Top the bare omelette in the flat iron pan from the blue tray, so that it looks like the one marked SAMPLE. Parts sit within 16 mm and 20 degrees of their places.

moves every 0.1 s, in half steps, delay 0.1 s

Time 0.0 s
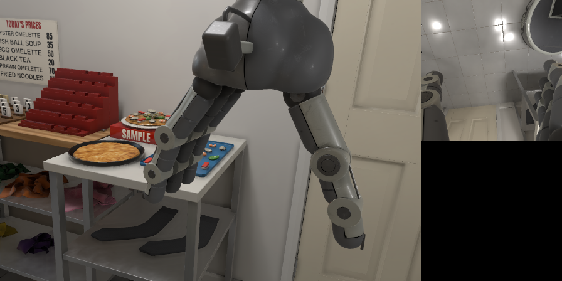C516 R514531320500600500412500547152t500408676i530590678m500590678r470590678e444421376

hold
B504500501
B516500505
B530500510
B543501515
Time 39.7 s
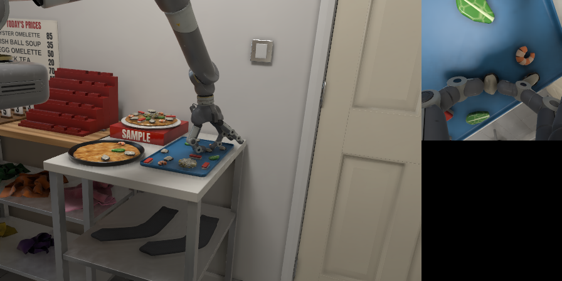C516 R506589537511599508584486552019t500476659i530623658m500518660r470625657e460453471

Ri500499501r500496504
R500498500r500496503
R497496499i500501499m500497499r500496503
R497492499
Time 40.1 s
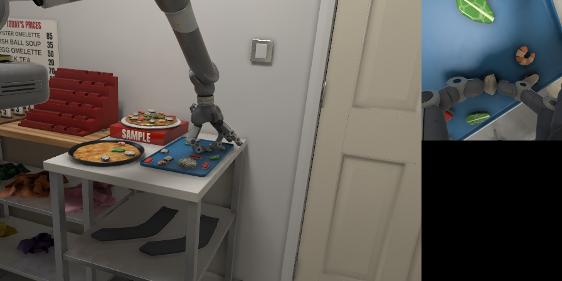C516 R506589537511599508584486552018t500476658i530617664m500518660r470619662e460453471

R498484501r500497502
R497476499i500498501r500497502
R487474492500496500500i500497502
R473474484500490500500i500496503
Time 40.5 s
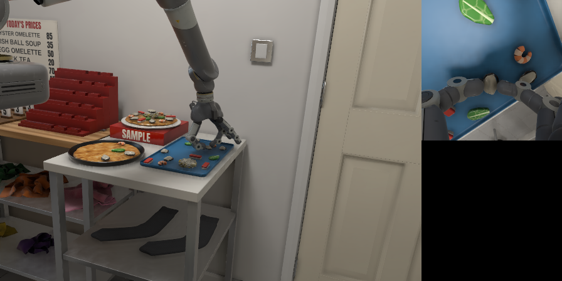C516 R506586537512599508584486552018t500476658i530618663m500518660r470614665e459450470

R453474476500486500500e490452478
R433474468498484501500
R416478460498482501500
R407482458500482500500
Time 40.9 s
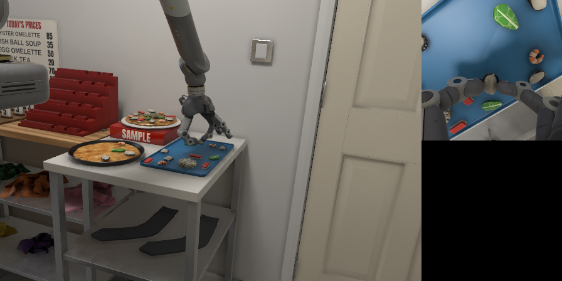C516 R498581533511599509580486559018t500476658i530614665m500518660r470613666e456440466

R401488460500482500500
R400490465498480501500
R399494471498480501500
R400496475498482501500
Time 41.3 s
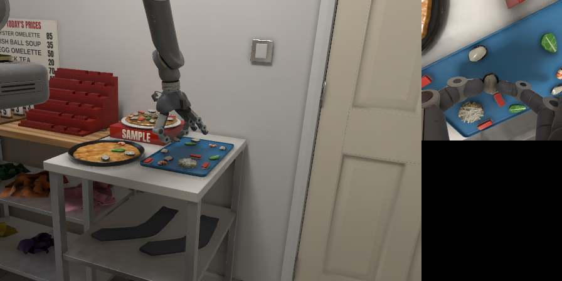C516 R477577524510599511571485569018t500476658i530614666m500518660r470613666e447427464

R399498478498482501500
R397500482498482501500
R397502486498482501500
R395504490498482501500
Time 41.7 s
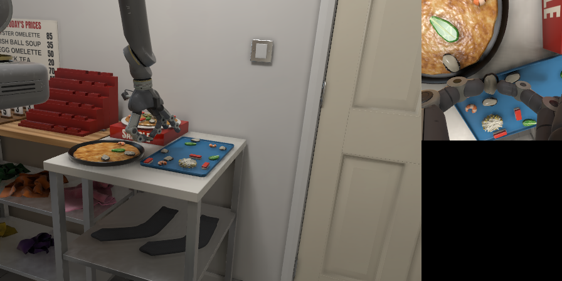C516 R454576519509599512560485579018t500476658i530614666m500518660r470613666e434419468

R396508495498482501500
R395510500500482500500
R395514505500482500500
R395518507498480501500
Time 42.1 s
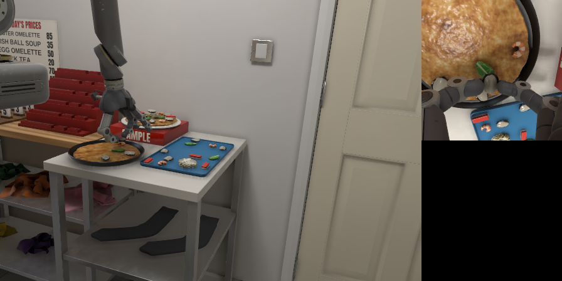C516 R428578517507599512546486587018t500476658i530614666m500518660r470613666e418416475

R406522510498480501500
R418522511500482500500
R439522509502486499500
R461522507500490500500
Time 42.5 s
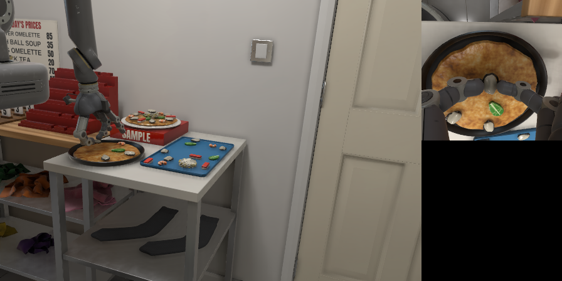C516 R407582519505599513533486593018t500476658i530614666m500518660r470613666e401419482

R483518504501494502500
R497512499
R500504500
hold
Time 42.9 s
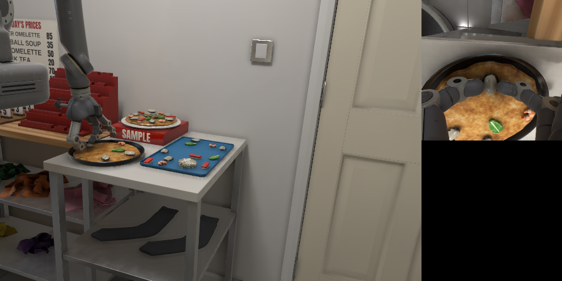C516 R402586520504599514528486595018t500476658i530614666m500518660r470613666e395422486

R500500500
hold
Rt500501500i500499500
R500502500i500499500m500499500
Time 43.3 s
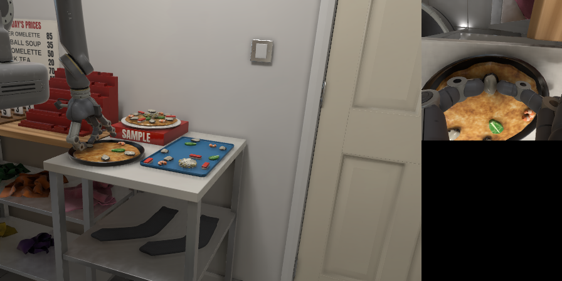C516 R402586520504599514528486595018t500476658i530614666m500518660r470613666e395422486

R497502499t500499500i500501500m500501500
Rt500498500m500502500
R500496500t500496500m500504500
R502490499t500495500i500499500m500506500r500501499
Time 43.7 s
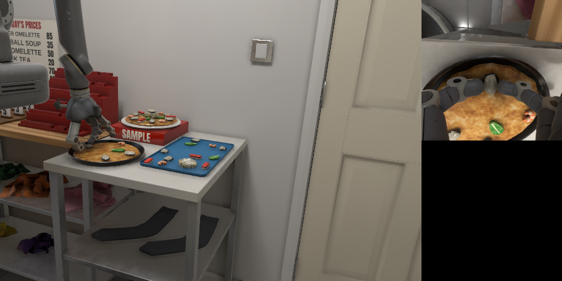C516 R401587520504599514528486595019t500476658i530615665m500518660r470613666e394422486

R503482498t500491501i500505496m500511500r500506496
R514474496t500494500i500505496r500509493
R529470490r500509493
R552466485i500505496r500506495
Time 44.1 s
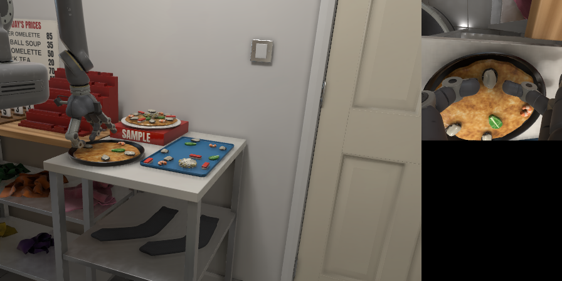C516 R403583519504599514528486595036t500469658i530616665m500528660r470618663e397419483

R571464480i500507494
R585464480r500502498
R594464483
R596466489i500502498e581486441
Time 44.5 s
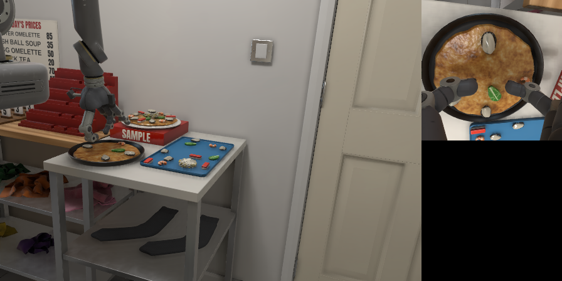C516 R417575516504599514528485595040t500467658i530623659m500530660r470624657e412413473

R593466496500498500500r500503497e569490445
R586472503500496500500
R586476510500496500500i500502498
R583482517498496501500
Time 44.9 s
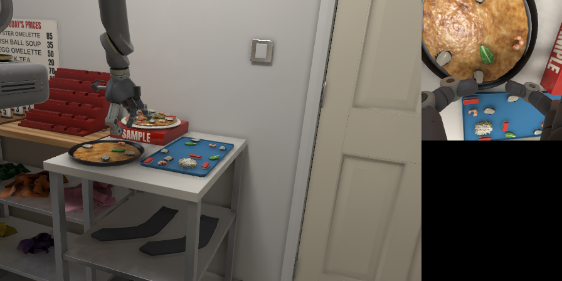C516 R435568514504599514527485595040t500467658i530623659m500530660r470622660e429411461

R580486524500496500500
R579494532500496500500
R575502537500496500500
R573510545500496500500
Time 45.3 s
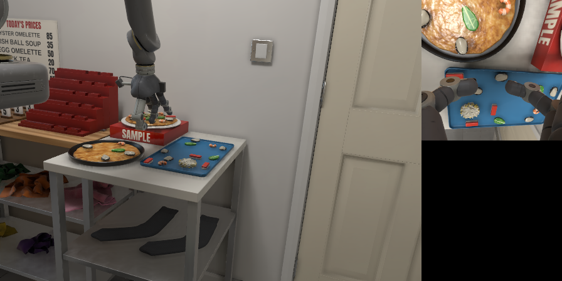C516 R454565519503599514524486596040t500467658i530622659m500530660r470622659e442415455

R568514551502496499500
R565520558501494497500
R564526563
R560530573502496499500
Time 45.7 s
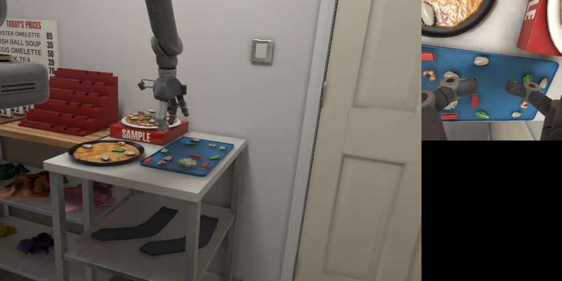C516 R471568531502599513520486597040t500467658i530622659m500530660r470622659e451426458

R556532578502494499500
R550532575502494499500
R540532567502496499500
R527532552502496499500
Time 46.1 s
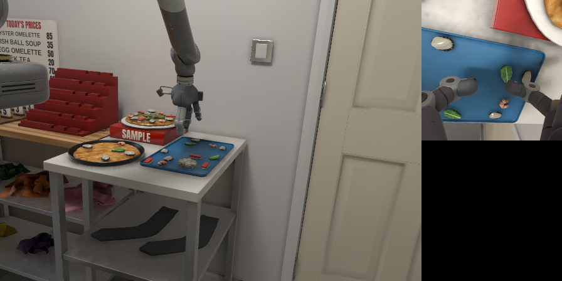C516 R483574545502599513517487598040t500467658i530622659m500530660r470622659e457443467

R518530534
R508526519
R502524506
R500518500
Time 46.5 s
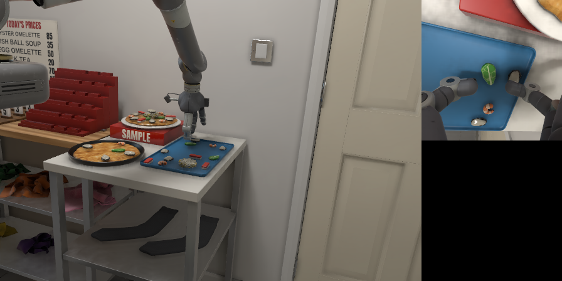C516 R488581556501599513514487598040t500467658i530622659m500530660r470622659e458454473

R500510500
hold
hold
hold
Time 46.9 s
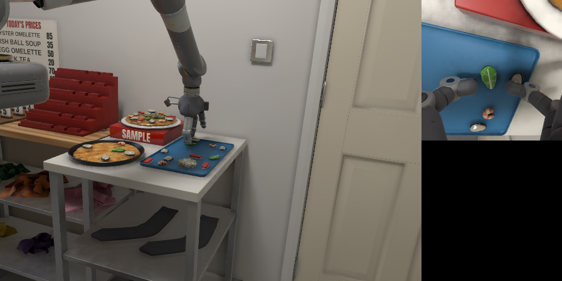C516 R488584556502599514514486598040t500467658i530622659m500530660r470622659e459455473

R500514500t500505500i500502498m500495500r500502498e504512499
R500528500e507522503
R500526500500502500500t500505500m500495500e503518505
R500512500t500504500m500495500r500503497e499506503
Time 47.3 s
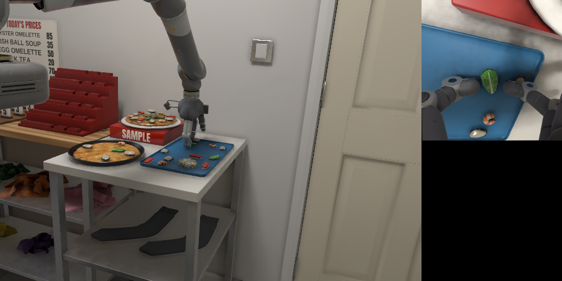C516 R488588556502599514514486598033t500471658i530622660m500527660r470621660e459458473

R499504498m500495500e500502500
Rt500503500m500495500e502502499
Rt500503500m500495500
Rt500504500m500495500
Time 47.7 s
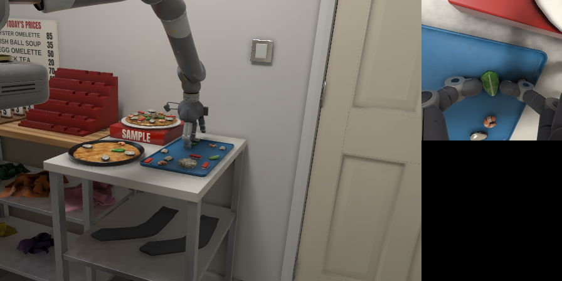C516 R488589556502599514515486598024t500474658i530622660m500521660r470621660e459459474

Rt500504500m500495500
Rt500501500m500498500
Rt500500499i500502498m500497498r500502498
Ri500499500r500500499
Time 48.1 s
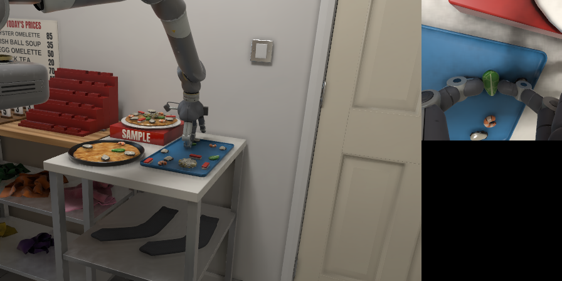C516 R488589556502599514515486598020t500476659i530622660m500519661r470621660e460459474

Rt500502499i500498501m500496498r500499500
Ri500499501r500499500
hold
R500496500
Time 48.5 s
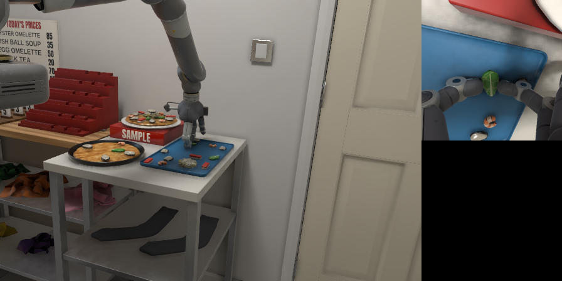C516 R488589556502599514515486598020t500475658i530616665m500518660r470614666e460459474

R497490499
R497484499t500502499i500499500r500505496
R499478498500502500500
R492472488500508500500
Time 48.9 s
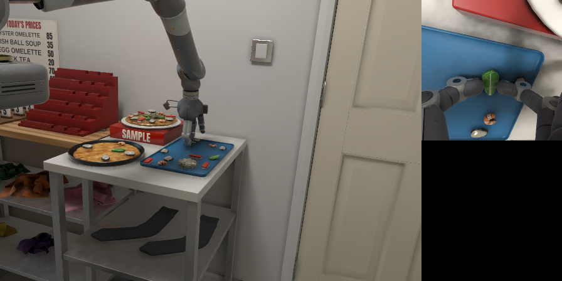C516 R488587555502599514515486598019t500476658i530617663m500518660r470613666e459457473

R481470474500518500500i500496503
R465470458500528500500
R447472446500534500500
R434474436498536501500
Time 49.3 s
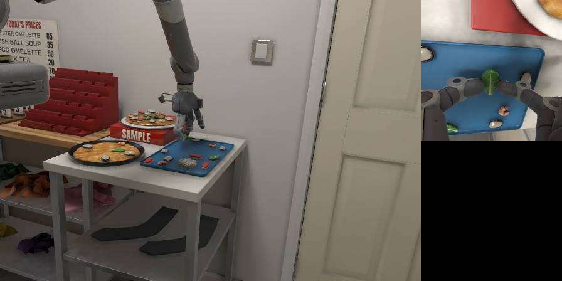C516 R482580548505599514531485594019t500476658i530614666m500518660r470614666e456447471

R423476431498536501500
R418482434498536501500
R415488441498536501500
R413496448497532499500
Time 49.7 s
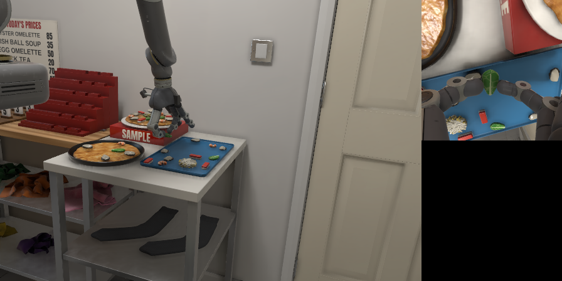C516 R465576534508599512556485581019t500476658i530613666m500518660r470614666e444429470

R408500455497528499500
R405506462498522501500
R403514466498516501500
R400520472498508501500
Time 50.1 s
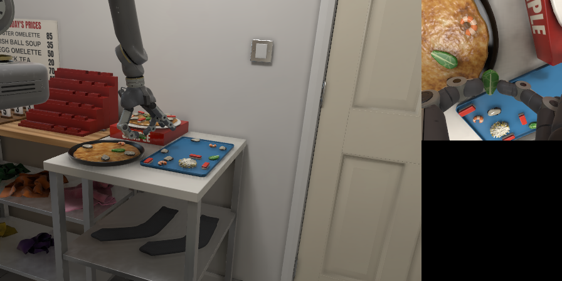C516 R445576524510599510571486569019t500476658i530613666m500518660r470614666e426420474

R399522481
R405526486
R418528492500500500500
R438526498500502500500
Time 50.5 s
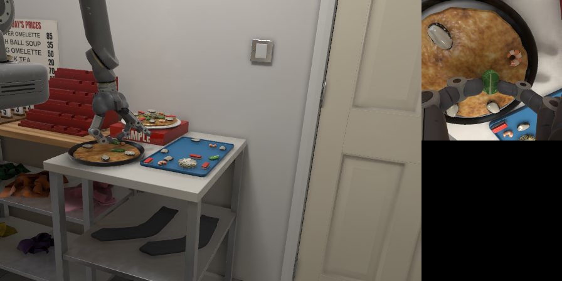C516 R423581520510599510573486567019t500476658i530613666m500518660r470614666e408419481

R460522498
R480518499
R496512501
hold
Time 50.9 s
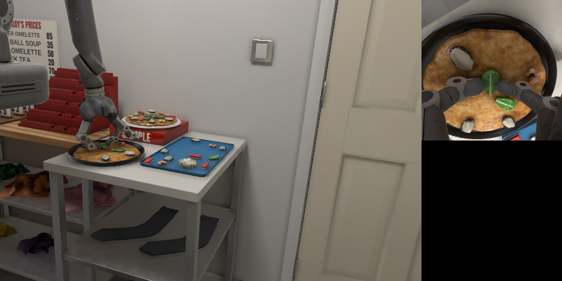C516 R416586520510599509573486567019t500476658i530613666m500518660r470614666e399423486

hold
hold
R499502498t500501499m500498499r500502499
R497504499t500500499m500499500r500501500
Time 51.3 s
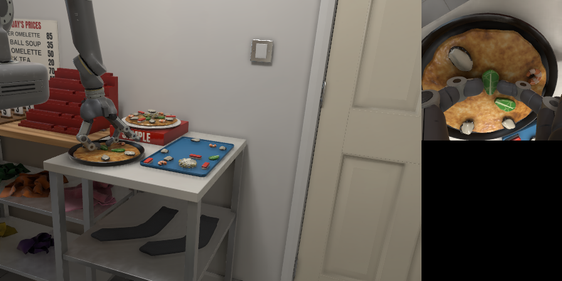C516 R416586520510599510573486567019t500476658i530613666m500518660r470614666e399423487

Rt500498500m500502500
R500496500t500497500m500503500
R500488500t500495501m500505500
R502482499t500491501i500504497m500511500r500504497
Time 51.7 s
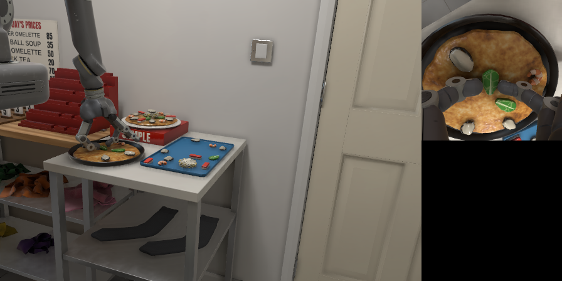C516 R415587520510599509573486567021t500475658i530613666m500519660r470614666e399423487

R515478497500496500500t500494500i500508494r500507494
R533474495500492500500i500509493r500506495
R559474492500490500500i500508494r500505495
R580476490500486500500i500505496r500505496
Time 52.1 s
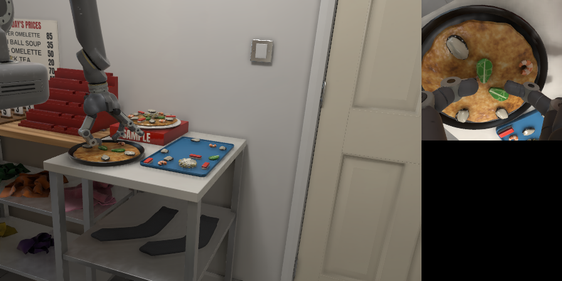C516 R419582519510599510571486569038t500468658i530619662m500529661r470617664e402419483

R595480495500484500500
R601486500498486501500t500501500i500501499e607502455
R601490508500486500500t500501500r500505495
R598492514500486500500
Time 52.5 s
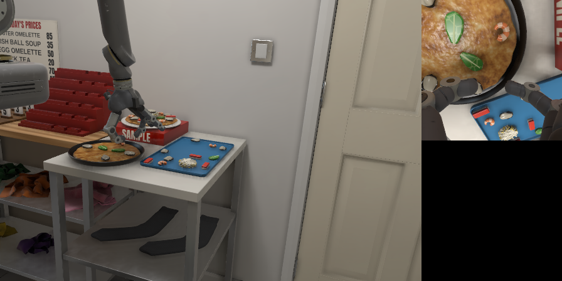C516 R441577518509599511562486577039t500468658i530624658m500530661r470621660e422418474

R591496521500486500500r500503497
R588498531500486500500r500503497
R581500540500486500500r500503497
R577500547500484500500r500503497
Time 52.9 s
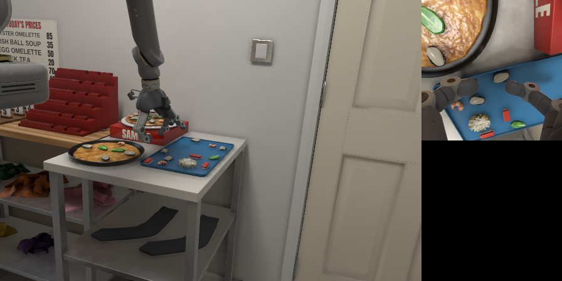C516 R459576523508599511554486583038t500468658i530624657m500530661r470620661e440423467

R571502553502484499500r500503497
R567504561502486499500r500503497
R562508569502486499500r500503497
R558510577502486499500r500506494
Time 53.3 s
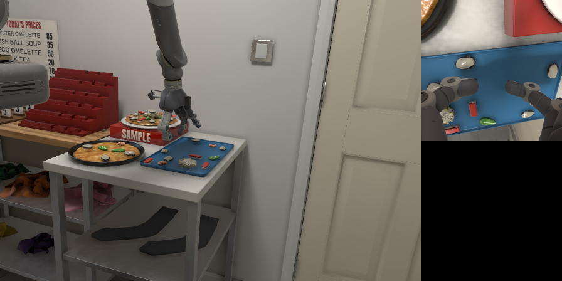C516 R477577537506599512542487590038t500468658i530624657m500530661r470618663e451433466

R552514586502486499500
R546518592502486499500
R537522588502484499500e513588537
R530522581502484499500
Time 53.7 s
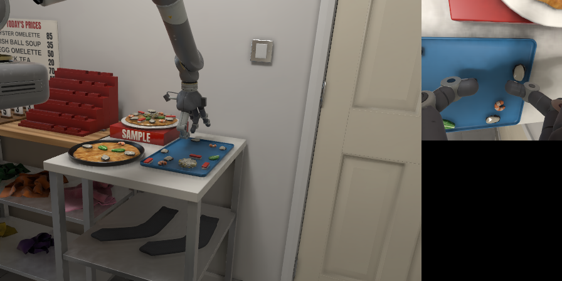C516 R488580556504599512532487594038t500468658i530624657m500530661r470619662e457450473

R521516561502488499500
R510510541502492499500
R506504520
hold
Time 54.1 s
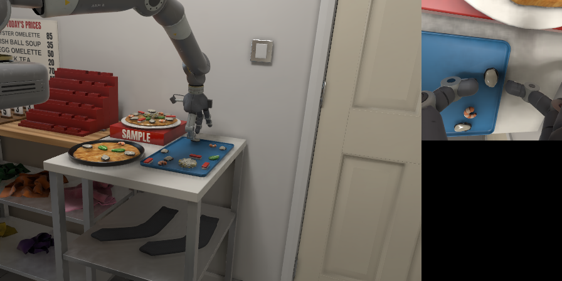C516 R492584567503599513524487596038t500468658i530624657m500530661r470619662e456466480

R501498502
hold
hold
hold
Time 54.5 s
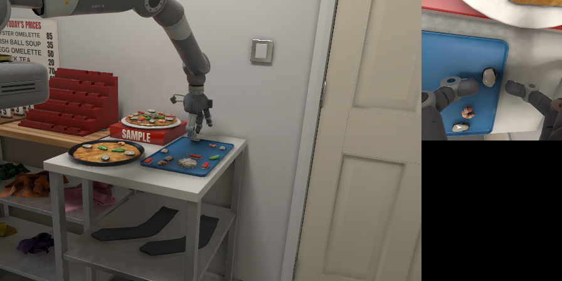C516 R493584568503599513524486596038t500468658i530624657m500530661r470619662e456466480

R500514500500502500500t500505500m500494499
R500528500500504500500
R500526500
R500514500t500503500m500495500
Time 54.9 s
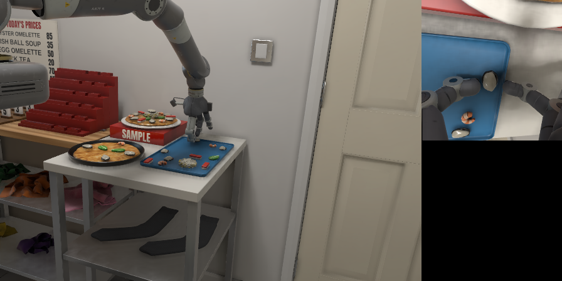C516 R492588568503599513526487596030t500472658i530624657m500526660r470619662e456469481

Rt500502500m500495500
Rt500502500
Rt500503500m500495500
Rt500504500m500495500
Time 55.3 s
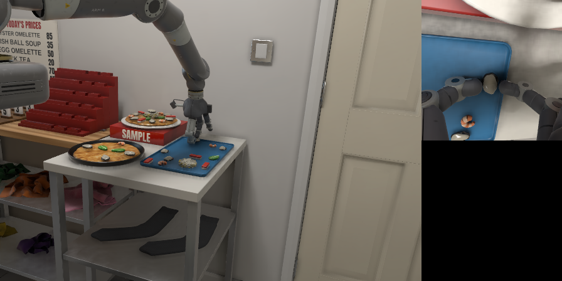C516 R492589568503599513526486596023t500474658i530624657m500521660r470619662e456470481

Rt500504500m500495500
Rt500504500m500495500
Rt500500499m500498499
Rt500500499i500497503m500497498r500503497
